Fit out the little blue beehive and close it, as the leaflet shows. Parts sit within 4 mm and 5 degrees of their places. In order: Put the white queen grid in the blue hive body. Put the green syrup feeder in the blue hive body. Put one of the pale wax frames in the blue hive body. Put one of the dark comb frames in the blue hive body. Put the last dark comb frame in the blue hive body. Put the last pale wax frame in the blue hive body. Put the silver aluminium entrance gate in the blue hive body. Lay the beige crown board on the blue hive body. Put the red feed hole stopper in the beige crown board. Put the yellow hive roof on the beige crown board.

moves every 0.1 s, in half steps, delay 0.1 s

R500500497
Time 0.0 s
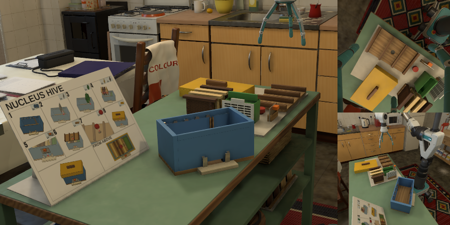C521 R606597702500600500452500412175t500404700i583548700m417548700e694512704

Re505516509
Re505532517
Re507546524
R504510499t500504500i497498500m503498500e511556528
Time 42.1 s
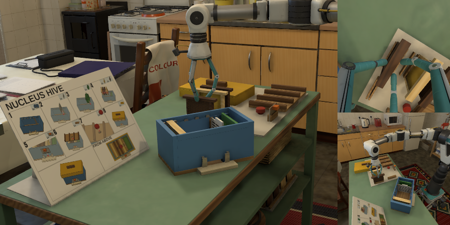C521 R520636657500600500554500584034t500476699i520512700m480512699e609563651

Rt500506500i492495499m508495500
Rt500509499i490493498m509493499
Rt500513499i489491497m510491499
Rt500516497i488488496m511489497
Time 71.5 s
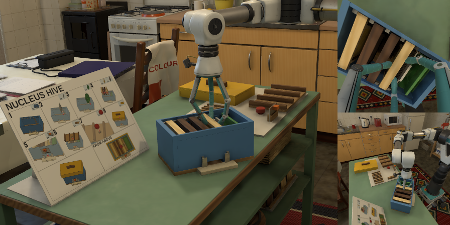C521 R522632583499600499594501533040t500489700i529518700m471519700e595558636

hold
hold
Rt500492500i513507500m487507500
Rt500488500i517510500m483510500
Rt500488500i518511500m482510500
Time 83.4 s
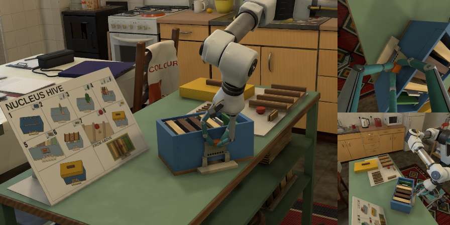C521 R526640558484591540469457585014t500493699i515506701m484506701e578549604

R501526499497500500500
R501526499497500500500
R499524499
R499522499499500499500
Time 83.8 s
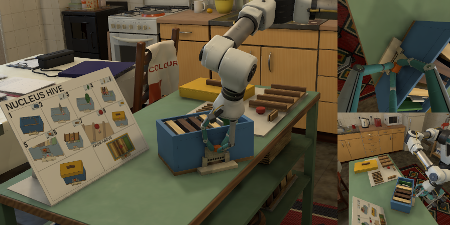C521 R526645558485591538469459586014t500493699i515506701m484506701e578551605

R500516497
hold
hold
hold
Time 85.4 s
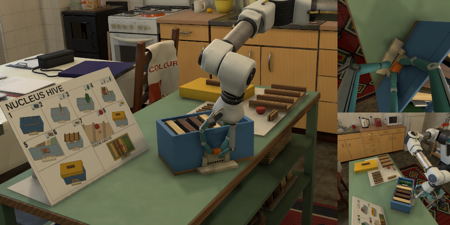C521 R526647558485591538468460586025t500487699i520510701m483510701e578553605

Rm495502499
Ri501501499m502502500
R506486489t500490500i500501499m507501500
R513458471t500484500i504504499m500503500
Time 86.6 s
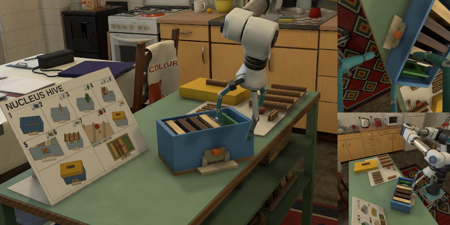C521 R545629566487594531483467593108t500440700i552530700m448530700e587542621

R581514622487526501500t500484500i514508500m485508500
R581516622487526501500
R580516620487526501500e627510614
R580516620487526501500
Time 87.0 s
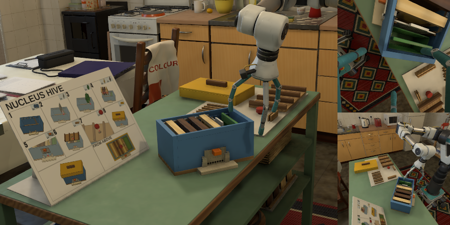C521 R559631587490596524497475597144t500421700i568539700m432539700e604545644

R580514620489526500500
R580516620487526498500
R580516620487526498500
R578516622487526498500
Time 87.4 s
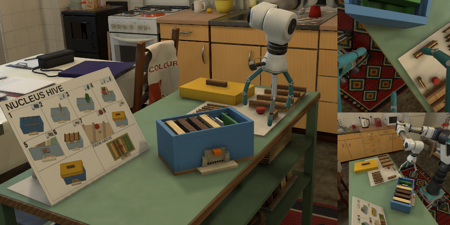C521 R572634607492598518512483598145t500421700i568539700m431539700e628547661

R580516620489526500500
R580516620490526498500e673524536
R580516620489526497500e667522520
R578514622489526497500
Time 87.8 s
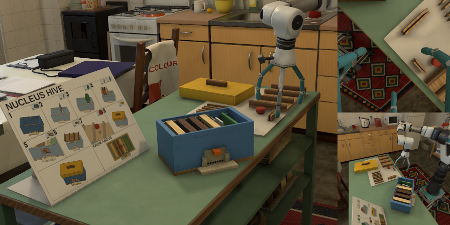C521 R585636627495599512526490596145t500421700i568539700m431539700e656553670

R578514622489526497500
R580516620489526497500
R580516620489526497500
R578514622490526496500
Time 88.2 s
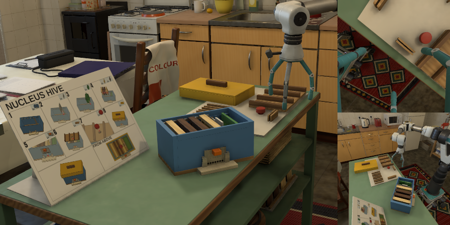C521 R599639647498600505540496591145t500421700i568539700m431539700e682557671

R570520607492524497500
R555532583494518497500
R536534552497512497500
R519526526
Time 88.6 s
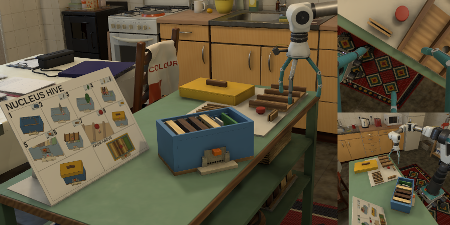C521 R610643664500600500551501586145t500421700i568539700m431539700e698560667

hold
R501504499501500501500
R500500497
hold
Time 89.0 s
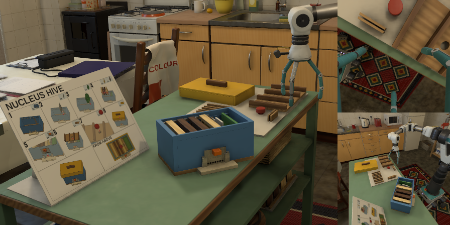C521 R612645666500600500553500585145t500421700i568539700m431539700e699561667

hold
B505494500
B515483500
B525470499
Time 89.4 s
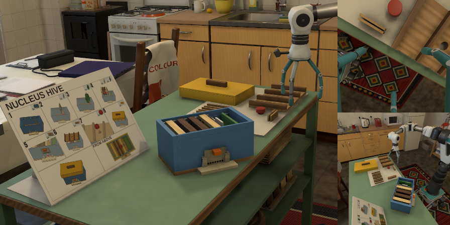C521 R611644667500600500553500585145t500421700i568539700m431539700e700561667

B532461499
B537455499
B538454499
B536458499
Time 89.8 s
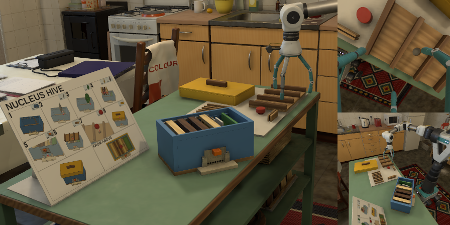C521 R607645689500600500553500585145t500421700i568539700m431539700e697561686

B530466499
B521477499
B510489500
hold
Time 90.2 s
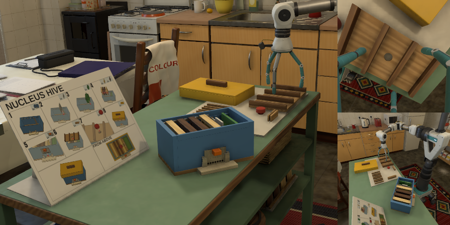C521 R605646707500600499553501585145t500421700i568539700m431539700e693561705

hold
hold
hold
hold
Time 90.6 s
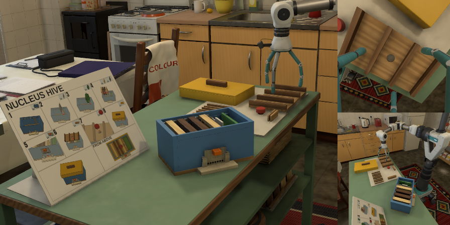C521 R603644705500600500553500585145t500421700i568539700m431539700e692561706

hold
hold
hold
hold
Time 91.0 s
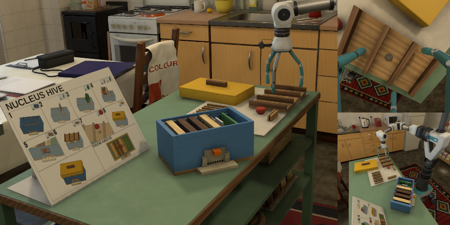C521 R604645706500600500553500585145t500421700i568539700m431539700e693561706

R500510497
R500522497
R500538497
R500544497
R500540497
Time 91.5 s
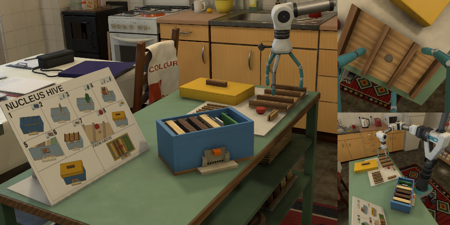C521 R604648706500600500553500585145t500421700i568539700m431539700e692561706

R500530497
hold
hold
hold
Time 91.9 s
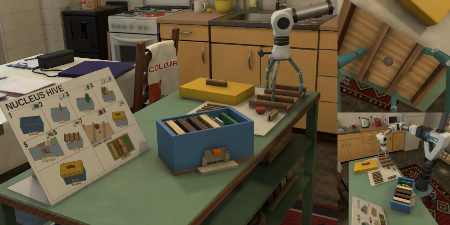C521 R604653706500600500553500585145t500421700i568539700m431539700e691562707

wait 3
R501500499
hold
hold
Rt500513500i490494500m510495500
hold
Rt500510500i490494500m509495500
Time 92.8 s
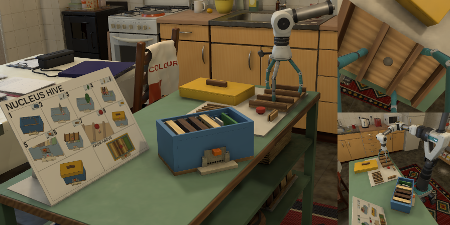C521 R604653706500600500553500585132t500429700i563537700m437537700e691562707

Rt500511499i490493499m509493499
Rt500515499i489490499m510490499
Rt500519500i489487500m510488500
Rt500524501i489484500m511484500
Ri489482501m512481500
Ri489479501m513478500
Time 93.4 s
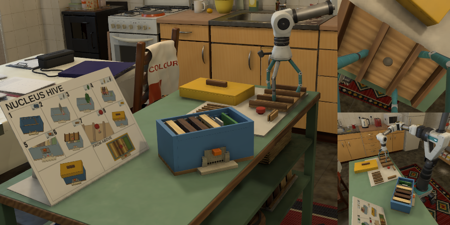C521 R604654706500600500553500585123t500430698i556535699m443536699e691562707

hold
hold
hold
R499466496
R496430490
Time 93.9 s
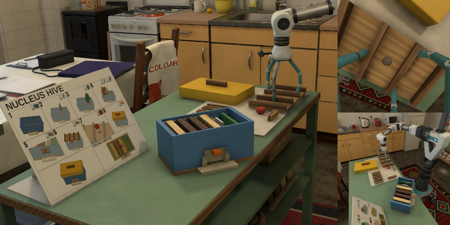C521 R604654706500600500553500585122t500428698i556533699m443533699e691562707

R486394477500502500500
R477380459500506500500
R460388436500510500500
R445406414500514500500
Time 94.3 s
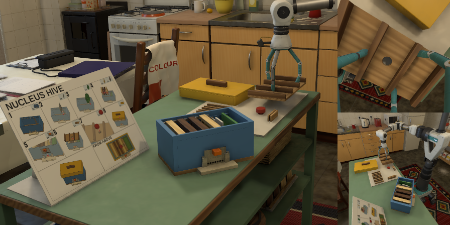C521 R602640704500600500554500584122t500428698i556533700m443533699e691560707

R434434397500516500500e415472518
R429456385500516500500e399468516
R423472380500518500500
R423480377500518500500
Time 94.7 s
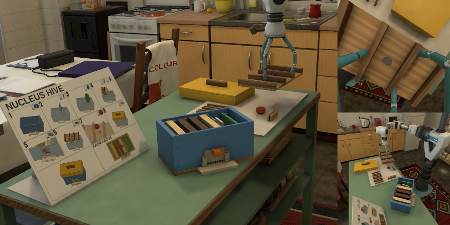C521 R592627689500600500561500579122t500428698i556533700m443533699e678556710

R422484378500518500500
R423484377499518501500e371476493
R423484377499518501500e374474488
R423482377499518501500e370472478
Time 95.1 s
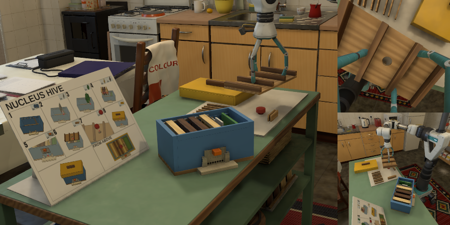C521 R579624669500600501569499572122t500428698i556533700m443533699e656552711

R423482377499518501500e366478468
R422482378499518501500e371478461
R423484377499520501500e372476451
R423484377499518501500
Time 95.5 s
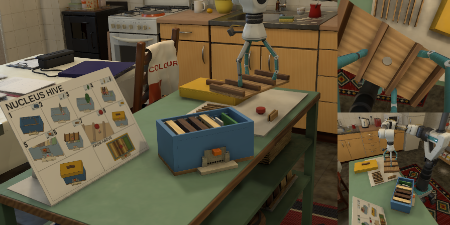C521 R566621649500600501576499565122t500428698i556533700m443533699e633548706

R423484377500518500500
R422484378500518500500
R422482378499518501500
R423482377499518501500
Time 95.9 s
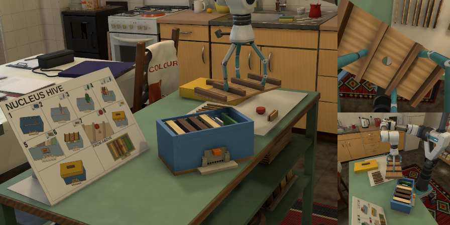C521 R553618629501600501583499556122t500428698i556533700m443533699e611544695

R423482377500518503500e401482409
R423484377500518503500e408482405
R423484377500518503500e413480395
R423484380499520501500
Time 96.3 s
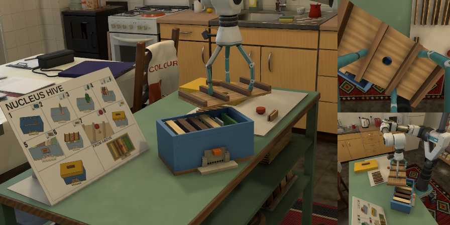C521 R539616609501600501588499547122t500428698i556533700m443533699e593541679

R425488378499520501500
R427498384499518501500
R444522410500512503500
R463542441500508503500
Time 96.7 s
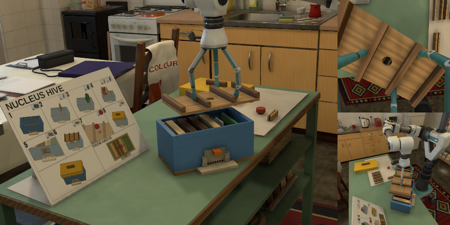C521 R527614590501600500593499537122t500428698i556533700m443533699e580540660

R484540471
hold
hold
hold
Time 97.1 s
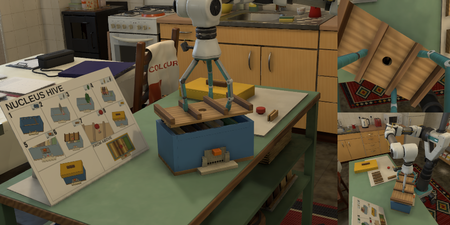C521 R521619582500600500594500534122t500428698i556533700m443533699e575543653

hold
hold
R506512500
R508522500503502500500
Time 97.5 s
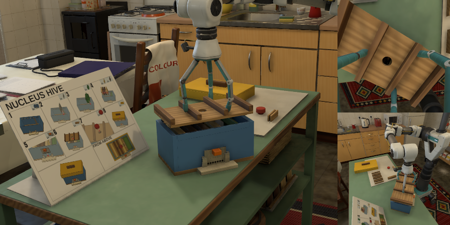C521 R522619582500600500594500534122t500428698i556533700m443533699e575543653

R508526500
R504522499
R503518497
R503516497
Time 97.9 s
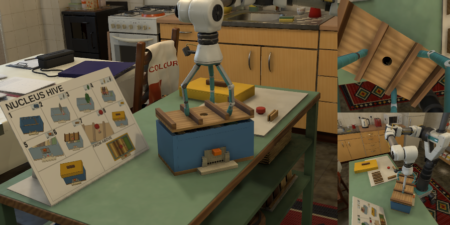C521 R523623583500600501594500533122t500428698i556533700m443533699e575544654

R503514497
R500512497
R500508497
hold
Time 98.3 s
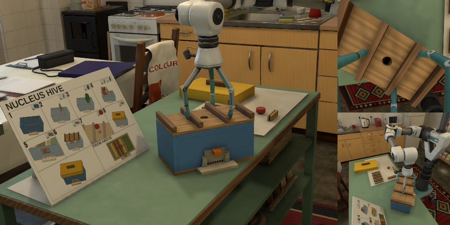C521 R523625583500600501594499533122t500428698i556533700m443533699e575546654

hold
Rt500488500i510506500m490506500
Rt500494502i507504501m493504501
Rt500496502i507505501m493504501
R501504499t500495501i507504501m494504501
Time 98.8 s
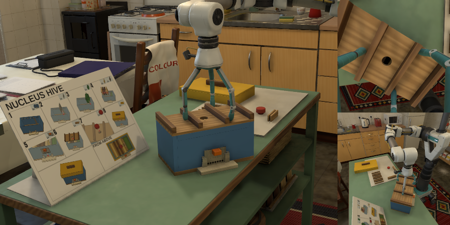C521 R523626583500600501594500533138t500421700i563537700m436537700e575546654

Rt500492500i508504500m493504500
Rt500492500i508504500m493504500
Rt500492500i508505499m493504500
Rt500492499i508505499m493504500
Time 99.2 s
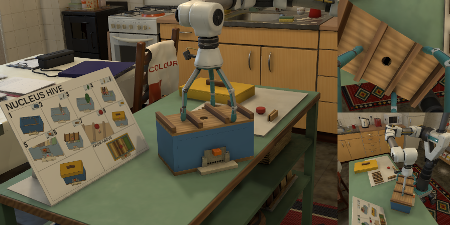C521 R523626583500600501594500533158t500412700i573542701m428542700e575546654

Rt500491499i507504499m493504500
Rt500494499m495503499
hold
hold
R503470500t500507500i495497500m504497500
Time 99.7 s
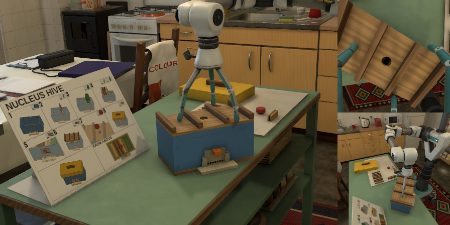C521 R523626583500600501594500533175t500402699i581547700m419547700e575546654

R507440507500498500500t500513500i490494500m509494500
R522428532500494500500t500512500i490494500m510494500
R541442560500488500500t500512500i491494500m510494500
R558480589500484500500t500513500i491494500m510494500
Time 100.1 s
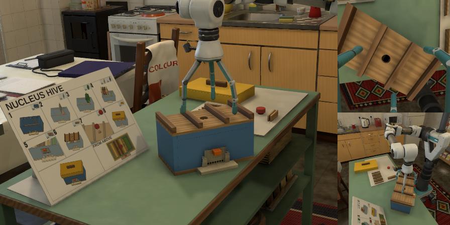C521 R524619584500600501594500534154t500415699i571541700m428541700e577542655

R565512602500482500500t500512500i490495500m510494500
R570536605500482497500t500512500i490495500m510494500
R570546605500480497500t500512500i490495500m510494500e573518599
R572548606500480497500t500512500i490494500m510494500
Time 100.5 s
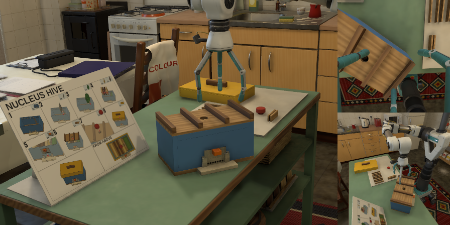C521 R533618600499600501590500543124t500431699i559534700m441534700e586542671

R570548607501480499500t500512500i490494500m511494500
R569546606501482499500t500512500i490494500m511494500
R570548605500482500500t500512500i490494500m511494500
R570548605500480500500t500512500i490494500m510494500
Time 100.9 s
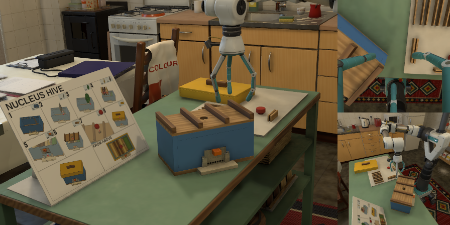C521 R545625618500600501585500553092t500448699i546527700m455526700e600546687

R572546606500480500500t500512500i490494500m510494500
R569546606501480499500t500512500i490494500m511494500
R569548606501482499500t500510500i489494500m509495500e613522557
R569548606501480499500t500509498i488493497m512493497
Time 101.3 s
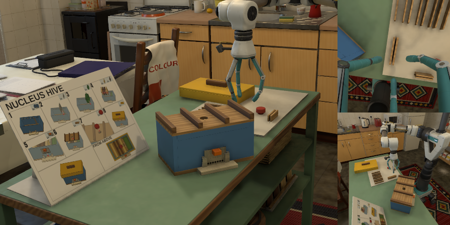C521 R557633636499600500578500562060t500465699i533519700m469518700e618551700

R569546606500480500500t500501500i499499500m501499500
R570546605500480500500t500504499i494497499m505497499
R567546602500482500500t500499501i502501501m497502501
R561540589501484499500
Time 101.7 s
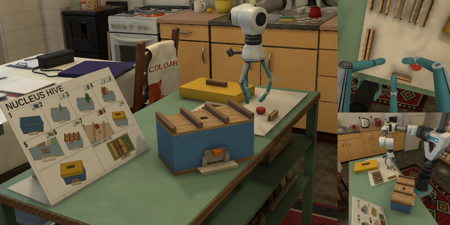C521 R568641654499600500571500570043t500471699i525514699m476513699e638555708

R548532570501488499500m497502501
R530520543501492499500
hold
hold
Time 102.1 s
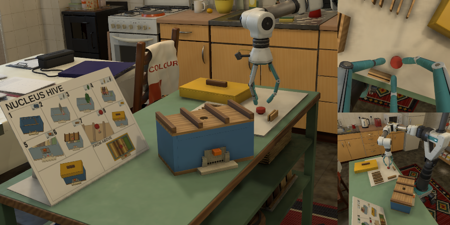C521 R577646667500600500565500576046t500471699i525515699m474515699e653559711

hold
hold
R500512497e504494501
R501524499e503502500
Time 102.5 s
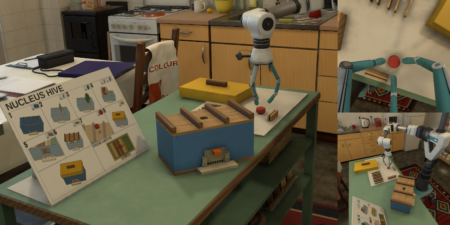C521 R577647668500600500565500576046t500471699i526515699m474515699e653559711

R501536499e500506500
R503540497
R501534496
R500526497
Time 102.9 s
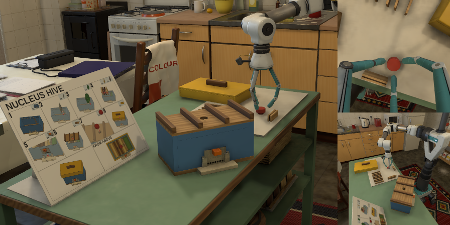C521 R577652668500600500565500576046t500471699i526515699m474515699e652559711

hold
R501508499
hold
hold
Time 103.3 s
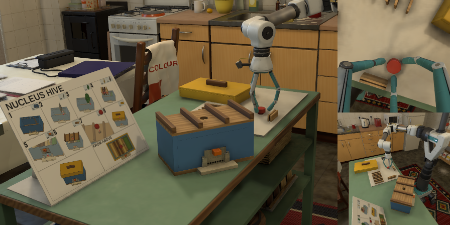C521 R577655668500600500565500576046t500471699i526515699m474515699e652561711

hold
Rt500509500i492495500m509495500
hold
hold
Rt500503500i496498500
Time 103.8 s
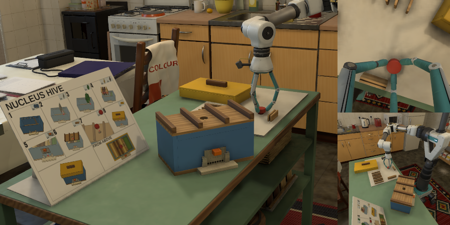C521 R577654668500600500565500576032t500478700i520511700m481511700e652561711

Rt500505500i494497500m505497500
Rt500507499i491496499m507496499
Rt500508499i490494498m509495498
Rt500508498i488493497m510494497
Rt500509497i487492495m511494495
hold
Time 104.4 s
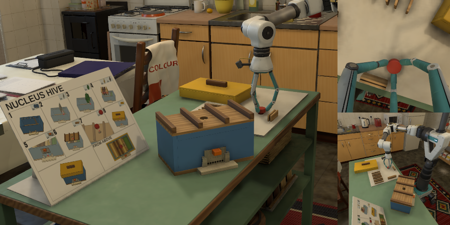C521 R577654668500600500565500576030t500479700i519511701m481511701e652561711

hold
hold
hold
R499468496
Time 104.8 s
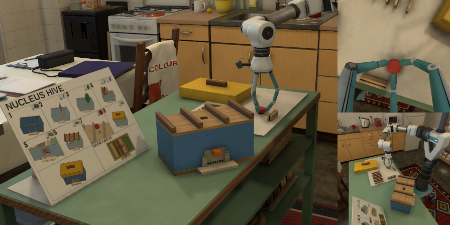C521 R577654668500600500565500576030t500480700i519511700m481511699e652561711

R499434493
R490396484
R482380470
R468380450e458450491
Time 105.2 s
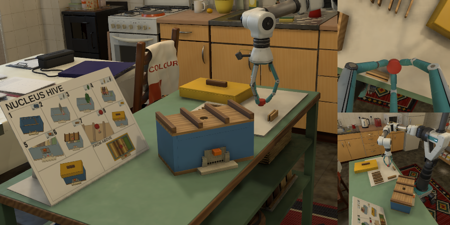C521 R576643667500600500565500576030t500480700i518511700m481511699e653558711

R456390431e432448485
R445410414e413450479
R435430401e397458471
R429452391e381468460
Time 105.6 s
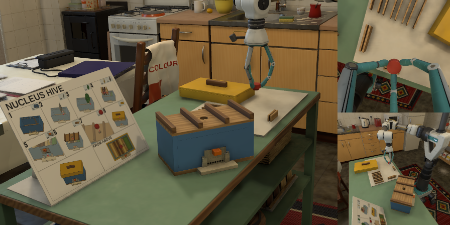C521 R569626657500600500565500576030t500480700i518511700m481511699e643550709

R424468384e375474451
R424478381e379474444
R423480383e385476438
R423480383
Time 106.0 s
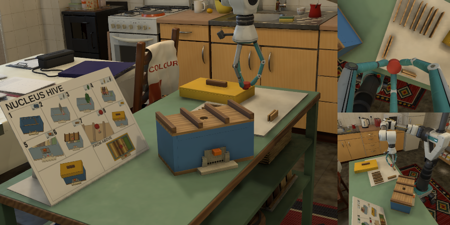C521 R557620638501600501565499576030t500480700i518511700m481511699e622544701

R424482381
R422482381
R424480381
R424482381
